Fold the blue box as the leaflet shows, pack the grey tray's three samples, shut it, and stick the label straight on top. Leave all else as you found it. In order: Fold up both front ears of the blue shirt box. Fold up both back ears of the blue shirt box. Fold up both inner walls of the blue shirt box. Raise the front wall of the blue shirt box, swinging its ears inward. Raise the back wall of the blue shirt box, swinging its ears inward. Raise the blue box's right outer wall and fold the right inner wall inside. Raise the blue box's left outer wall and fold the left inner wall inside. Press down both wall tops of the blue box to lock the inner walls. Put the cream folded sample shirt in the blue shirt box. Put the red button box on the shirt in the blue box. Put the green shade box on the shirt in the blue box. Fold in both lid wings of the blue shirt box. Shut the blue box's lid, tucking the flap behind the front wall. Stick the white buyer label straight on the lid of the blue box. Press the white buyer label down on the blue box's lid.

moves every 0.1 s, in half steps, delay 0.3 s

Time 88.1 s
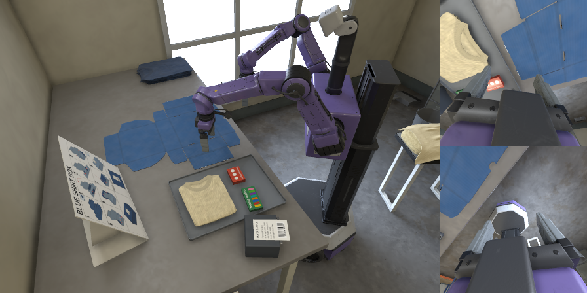C541 R527694565500600500522500598094e594617610 L480689476500600500522500598094e558610456

hold
R500498500 L500496500
R500490500e500490500 L500490500e500490500
R500478500e500478500 L500478500e500478500
R500464500e500464500 L500464500e500462500
R500452500e500454500 L502452500e500454500
R500442500e502448498 L500442500e502448500
R500438500e504444499 L500438500e502446500
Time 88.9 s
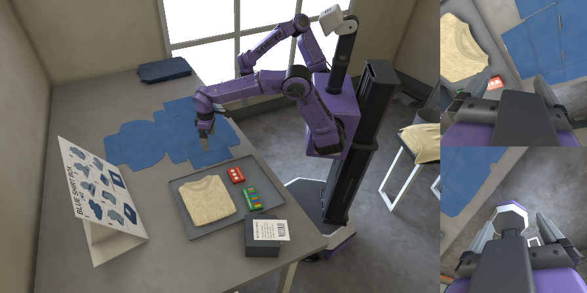C541 R527692565500600500522500598094e594615610 L480686476500600500521500598094e558607455

R502438500e502444498 L500438500e502446500
R502442500e502446500 L500442500e500446500
R500446500e500446500 L500446500e500446500
R500446500e500446500 L500446500e500446500
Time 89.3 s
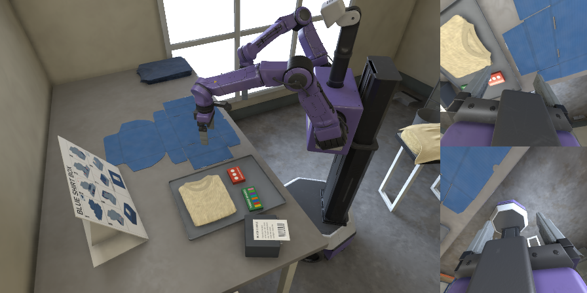C541 R527682565500600500522500598094e595605610 L480677476500600500522500598094e559598456

R500448500e498446500 L500448500e500446500
R500448500e500446500 L500448500e500446500
R500446500e500446500 L500446500e500446500
R500448500e500446500 L500448500e500446500
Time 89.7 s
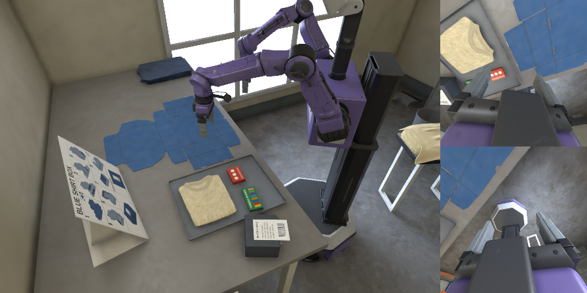C541 R527673565500600500522500598094e595596610 L480667476500600500522500598094e559589456

R500446500e500446500 L500446500e500446500
R500446500e500446500 L500446500e500446500
R500446500e500446500 L502446500e500446500
R500446500e500446500 L502446500e500446500
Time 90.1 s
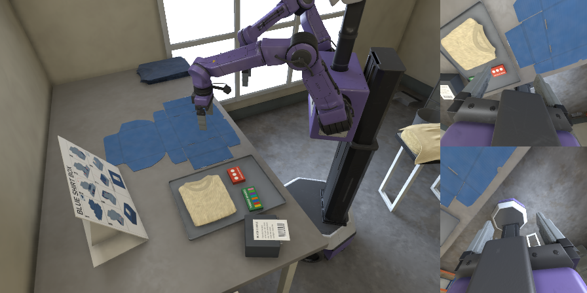C541 R527663565500600500522500598094e595587610 L480658476500600500522500598094e559580456

R500446500e500446500 L500446500e500446498
R500448500e500446500 L500448500e500446500
R500446500e500446500 L500446500e500446500
R500448500e500446500 L500448500e500446500
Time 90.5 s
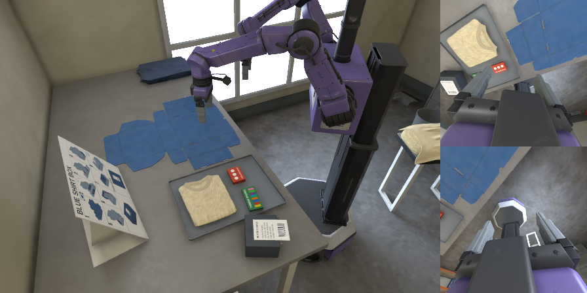C541 R527654565500600500522500598094e595578610 L480649476500600500522500598094e559571455

R502446500e500446500 L500446500e500446500
R502450500e498448502 L500450500e498446500
R500458500e495450503 L500458500e498448502
R500472500e496464501 L500472500e498462502
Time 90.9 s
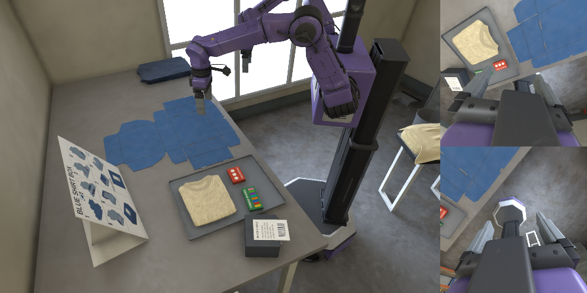C541 R527645565500600500522500598094e595569610 L480640476500600500522500598094e558562455

R500484500e498480502 L500484500e500478500
L500494500
hold
hold
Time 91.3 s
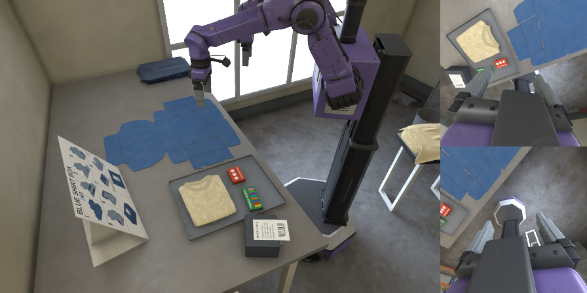C541 R527639565500600500522500598094e594562610 L480634476500600500521500598094e558555456

hold
B501500496
B502500487
R500500500 B504500476
B505500465
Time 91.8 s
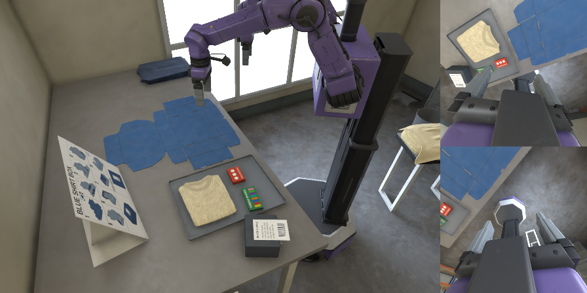C541 R527638565500600500522500598094e594562610 L480633476500600500522500598094e558555456

B507500455
L499500504 B508500446
R502500502 B510499438
L499500504 B511499431
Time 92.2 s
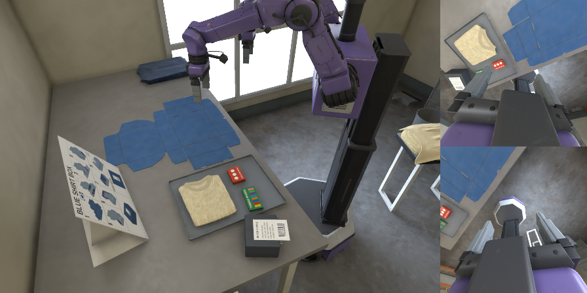C541 R530638572500600500528500596094e601562613 L477633486500600500528500596094e552555462

R502500502 B512499424
B513499420
L502498502 B514499416
B514499413
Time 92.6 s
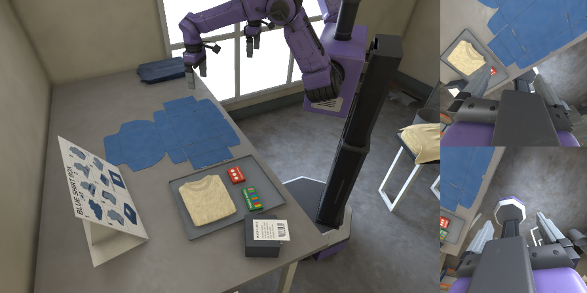C541 R539638589500600500545500589094e618562618 L471633515500600500545500589094e541555478

B514499412
R502498500 B514499412
B514499414
B513499416
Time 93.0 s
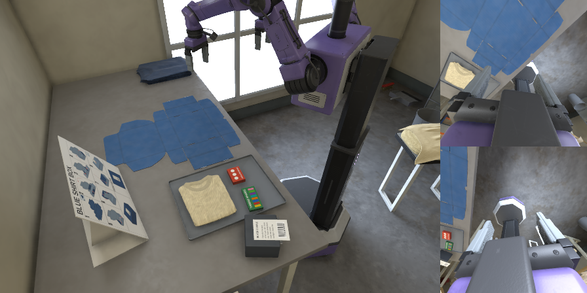C541 R555638609500600500565500576094e639562618 L472633553500600500565500576094e531555502

B512499421
B511499426
B511499433
B510499441
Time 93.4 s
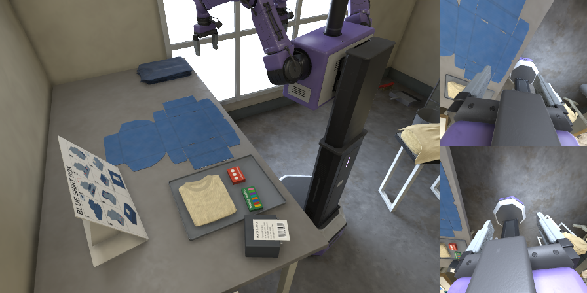C541 R576638625500600500581500559094e659562614 L482633590500600500581500559094e527555526

R498500500 L498500498 B508499450
L498500498 B506499459
B505499469
L499498496 B504499479
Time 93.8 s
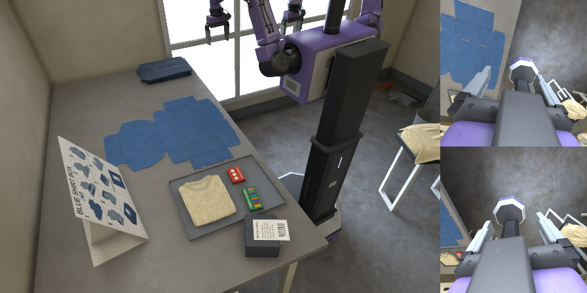C541 R595638634500600500590500543094e673562608 L496633616500600500590500543094e528555544

R498500498
R496500499 L496500497 B505500501
B514500512
B528500523
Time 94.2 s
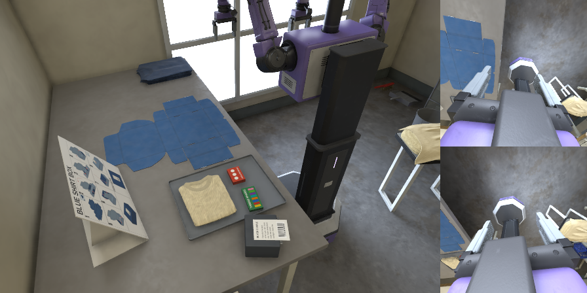C541 R603638637500600500593500536094e678562605 L503633627500600500593500536094e529555551

R495502505 L495504505 B541501534
B553502544
L493506507 B561503550
R493502503 B567503553
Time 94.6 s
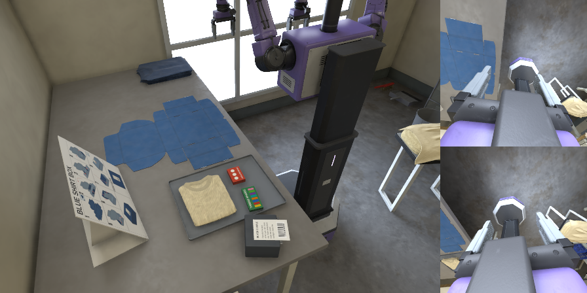C541 R597638641500600501592500539094e670562617 L497632628500600501592500539094e524555555

L496500497 B570503555
B570504555
B567504554
B562503550
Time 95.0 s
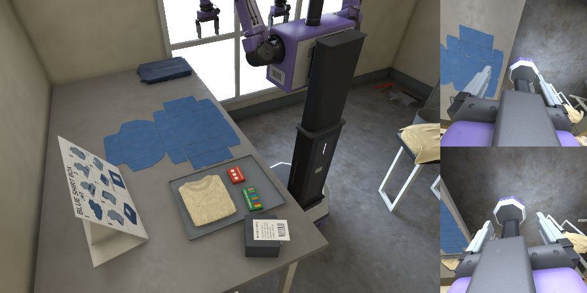C541 R570638662500600500586500551094e645562648 L473633635500600500586500551094e509555566

B554503541
B544502534
R505496495 B532501524
L507496497 B518501512
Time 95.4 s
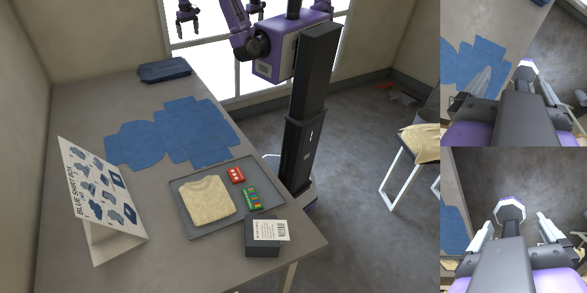C541 R538639679500600500578500563094e617562675 L446634639500600500578500563094e494555574

R509496497 L508496499 B506501507
B500501508
B499501516
B500501527
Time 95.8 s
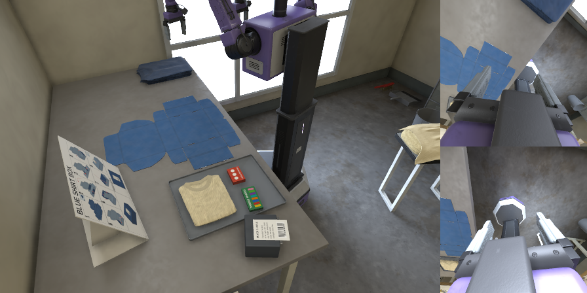C541 R524639685500600500574500568094e606562683 L435634639500600500574500568094e488555577

R494502499 L494502499 B500501538
B501501547
R496500497 L497500495 B500501555
B500501562
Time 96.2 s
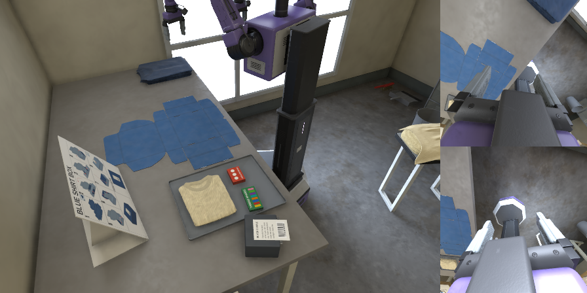C541 R519638681500600500569500572094e600562685 L433633629500600500569500572094e489555571

B500501569
B500501576
B500501581
L498502498 B499501584
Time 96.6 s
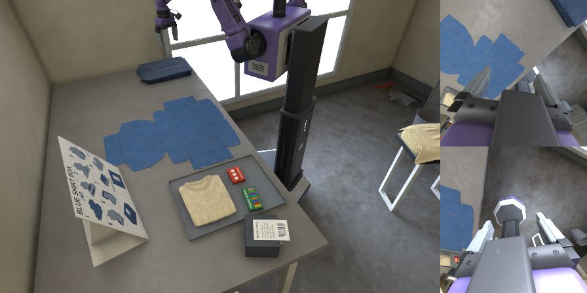C541 R502638670500600500556500583094e581562688 L426633604500600500556500583094e491555557

R500500498 B500501587
B500501588
B500501589
B499501587
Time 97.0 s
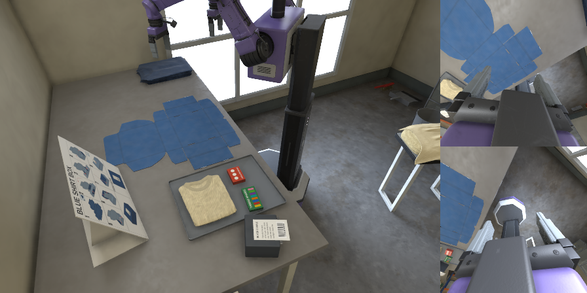C541 R485639654500600500538500592094e557562687 L424633574500600500538500592094e499555539

R500500500 B499501586
B499501583
L502498500 B499501579
B499501573
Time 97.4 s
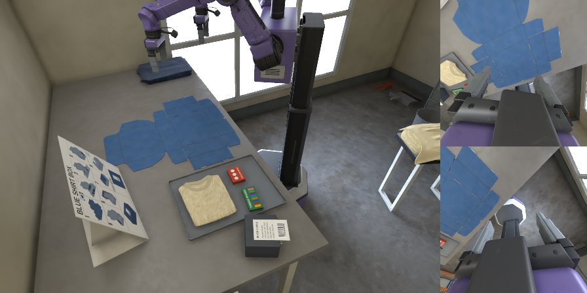C541 R470639630500600500515500599094e531562679 L430633538500600500515500599094e511555522

B500501566
B500501558
L499500504 B499501550
B499501541
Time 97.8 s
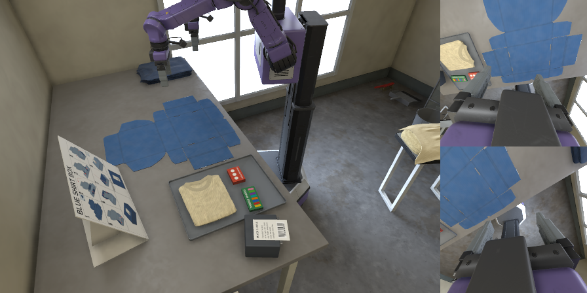C541 R462638607500600500493500600094e512562668 L443633508500600500493500600094e525555510

R502498502 B499501533
R502498502 L500498502 B500501523
R499500504 B499501513
L497500504
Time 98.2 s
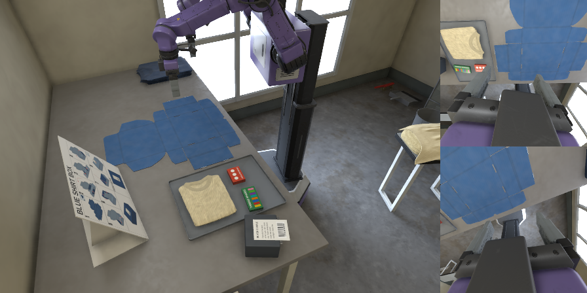C541 R460638591500600500480500598094e501562660 L453633491500600500480500598094e534555504

hold
hold
hold
hold
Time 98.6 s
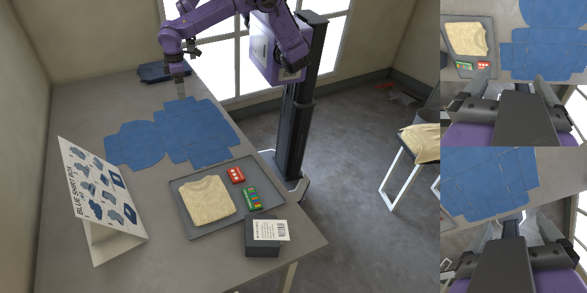C541 R459638588500600500477500597094e500562658 L456633488500600500477500597094e535555504

B500500500
L504510501500500498500
L515532505502500490500e492508485
L531570509503502480500e483520465
